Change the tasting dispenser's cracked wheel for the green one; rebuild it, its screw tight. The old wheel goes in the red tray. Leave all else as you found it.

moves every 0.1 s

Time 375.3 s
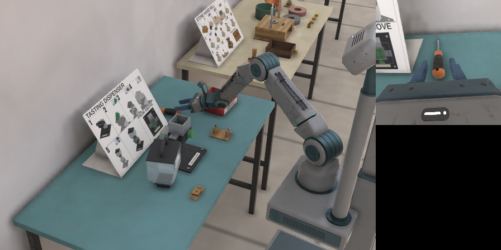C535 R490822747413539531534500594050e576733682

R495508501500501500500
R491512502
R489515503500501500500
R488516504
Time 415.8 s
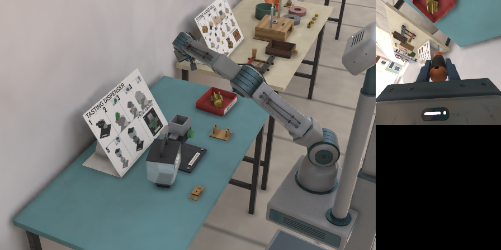C535 R507755750516561577414547481033e553723636

R493499535513473476500
R490500531512474475500
R489501528511474474500
R487502525511474474500
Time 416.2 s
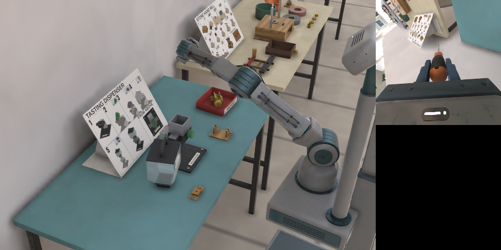C535 R503755763504544590450579463033e552726639

R485503521511475474500
R483505517510475474500
R483507515510475473500
R483508512511475473500
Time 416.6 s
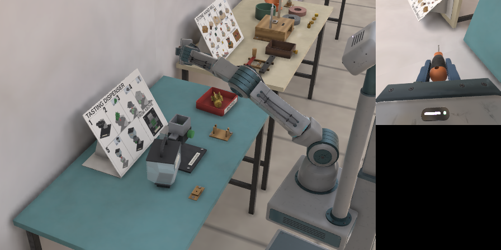C535 R495758771485533593500594467033e552727643

R482511508511475474500
R482514505510475474500
R482516502510475474500
R482517500511475474500
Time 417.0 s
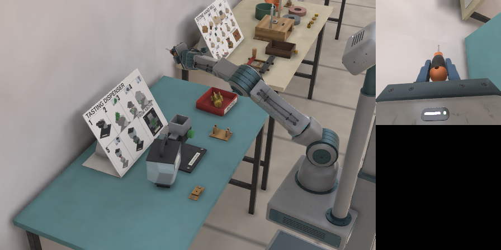C535 R488764773463530588546588489033e553728647

R482520497511474474500
R485522495511474475500
R488523491511474476500
R489524489512474476500
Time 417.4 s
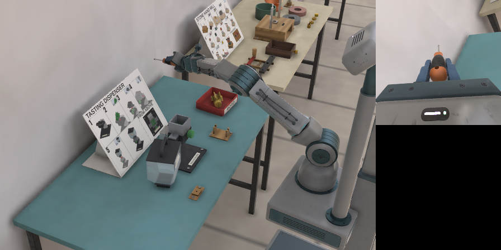C535 R481774770443535574573563526033e553730650

R490526487512473477500e496509507
R491529487512473477500
R493529485512473478500
R494530483511472478500
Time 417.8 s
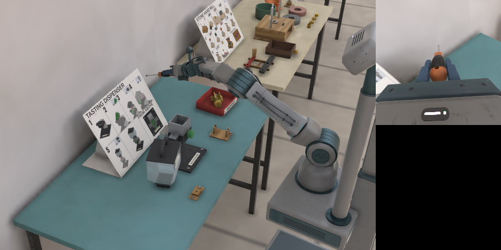C535 R477787764431547555571528565033e551735653

R496528484510474479500
R498528486509476481500
R498528488508481486500
R499529491506486490500
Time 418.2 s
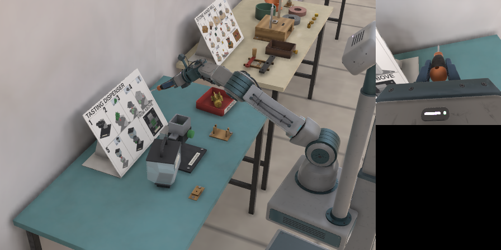C535 R477800758429559538550503587033e550740657

R500529495503492495500
R502529498
R508530497502500504500
R512529494504500508500
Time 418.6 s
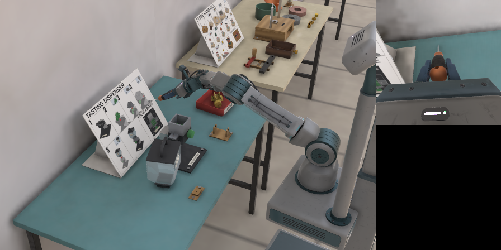C535 R479813756427558537545500589033e548744658

R514529493505500509500
R513531494505501509500
R509529496505501508500
R506524498504501507500
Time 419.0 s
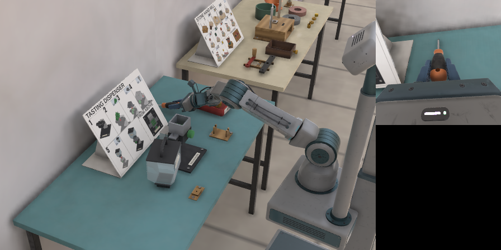C535 R483825754420544541545500589032e546749658

R504515499502500504500
R501505500
R500500500500500499507
R500499500
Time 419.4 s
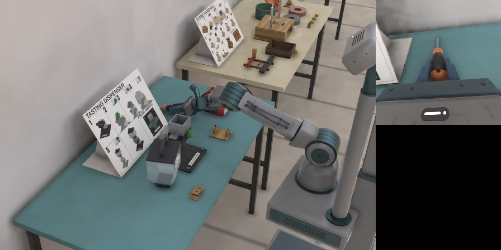C535 R484828753419542541545500589032e545753659

hold
hold
R501506500501500502500
R502511500501500503500
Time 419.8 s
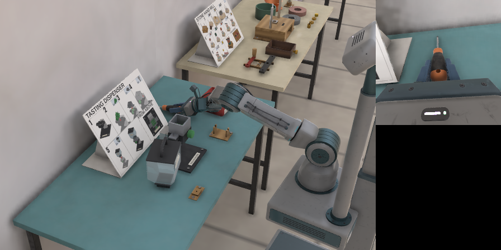C535 R484830753418540541545500589032e545753659

R502509500501500502500
R501503500
hold
hold
R500500500500500500517
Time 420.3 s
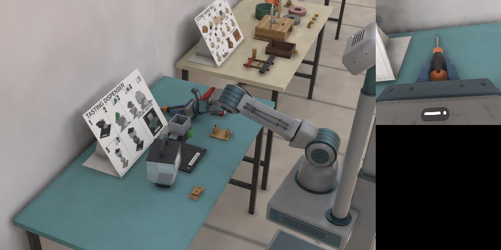C535 R484831753418539542545500589032e544756659

hold
R500500500
hold
hold
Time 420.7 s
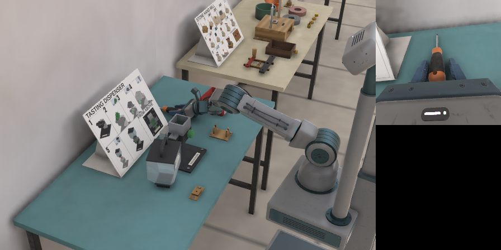C535 R484831753418539542545500589049e544756659

hold
R504494497
R510488494
R517479491
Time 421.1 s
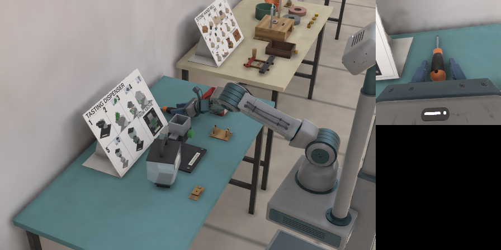C535 R487827751418539542545500589049e545753658

R521472488499501500506
R517467480497503501500
R510464472494505502500
R501462465491508503500
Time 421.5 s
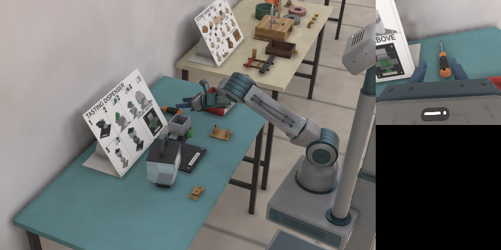C535 R493813742419539544550506586055e548737650

R495460459489511504500
R492461455487512505500
R491462454486512505500
R491463453485512505500
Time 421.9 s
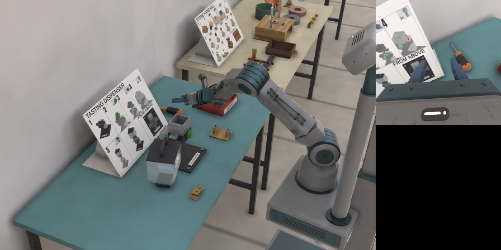C535 R490796723425542551564526573055e557717632

R490464452485512504500
R490466451484512504500
R490469449482511504500
R491472447480511503500
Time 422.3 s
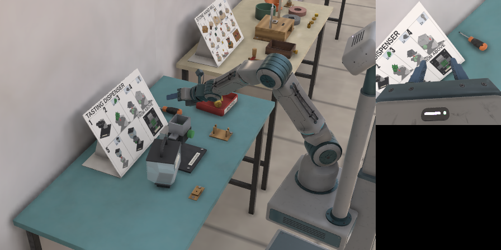C535 R486782701431551552573546551055e573703619

R491474446480511502500
R491477443479510500500
R492480441478509499500
R496483441478509498500
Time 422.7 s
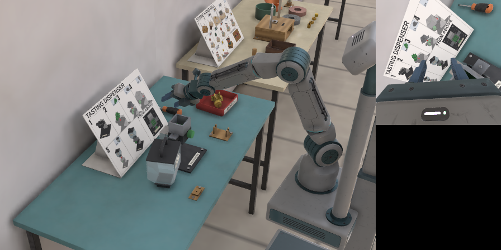C535 R482772677439565544578558522055e587695615

R497486438478507497500
R500489437478506495500
R504492437478505494500
R507495436480504492500
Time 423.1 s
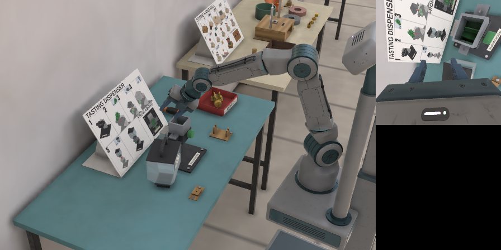C535 R483768649447581526583555496055e595692614

R509498438482503491500
R506506446484501491500
R502515458487501493500
R497519476492501495500
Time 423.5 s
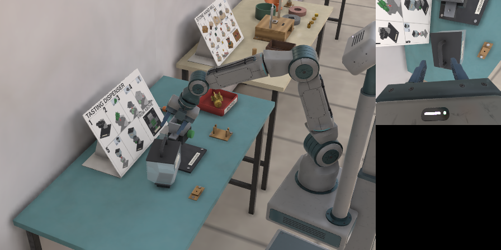C535 R485771628458590510588543482055e594692613

R495517491
R496510499
hold
hold
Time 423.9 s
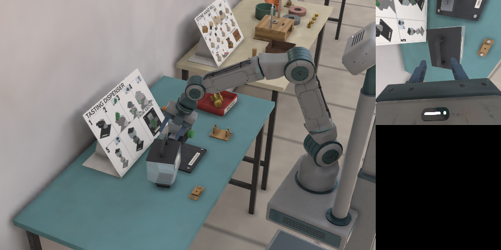C535 R484775627459591509589542482055e591693612

hold
R498504502e497502496
R495510502
R493516502
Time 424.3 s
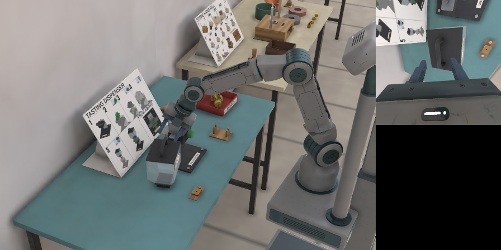C535 R482777628459591509589542482055e590694611

R492519503
R491519503
R491519502
R492516502
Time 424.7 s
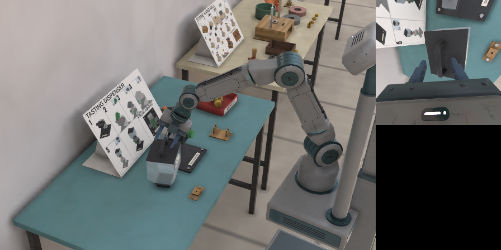C535 R479786629459591509589542482055e583697611

R495512502
R498506501
hold
hold
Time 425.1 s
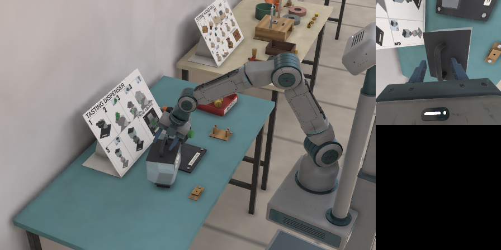C535 R478788629459591509589542482055e581698611

R500500500500500500460
R500500500500500500460
R500500500500500500463
hold
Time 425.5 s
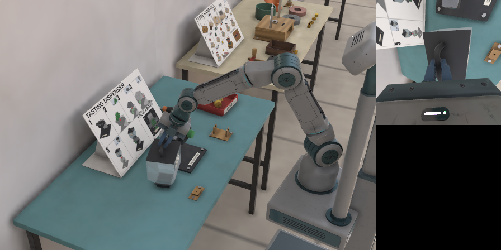C535 R478788629459591509589542482012e581698611

hold
hold
R500492500
R500483500
R501472500
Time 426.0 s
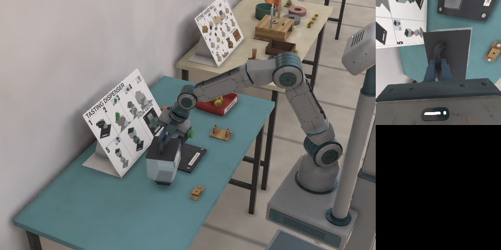C535 R478784629459591509589542482012e582698611

R503464501500501501500
R505455503501502501500
R507448506502504501500
R509443509502505502500
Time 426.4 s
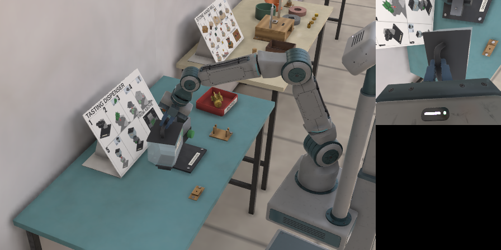C535 R480764631459590512588543479012e589694612

R510442511503505502500
R510442517503505502500
R510445523503506502500
R513451534504507502500e510497503
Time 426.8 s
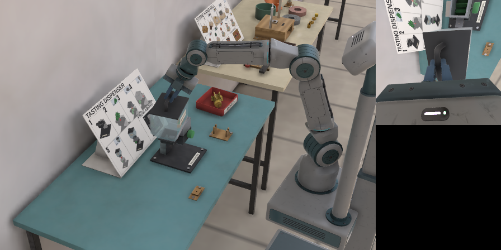C535 R485739639458588520584546473012e596692614

R515460543504508502500
R516474548504507502500
R518488551504506502500
R516502543503505502500
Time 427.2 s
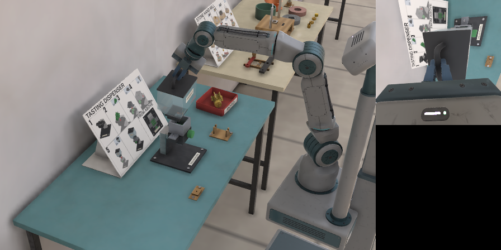C535 R492730660458586530580550468012e600691617

R511511530502504502500
R505516515
R502516505
R501510500
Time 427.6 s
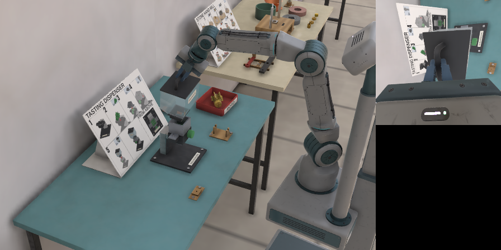C535 R494737666458585532579552467012e602690618

hold
hold
hold
R500501502
R501503504499500500500
